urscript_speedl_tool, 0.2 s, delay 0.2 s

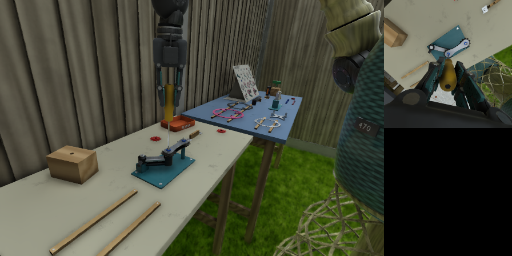R -55 128 527, 1 100 0, 98 -1 17, 24. Camera 369, 2 38 93, 100 -6 0

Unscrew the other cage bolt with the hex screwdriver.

speedl(in_tool([-0.001, 0.003, 0.021, 0.00, 0.00, 0.08]), a=5)
rq_move(220)
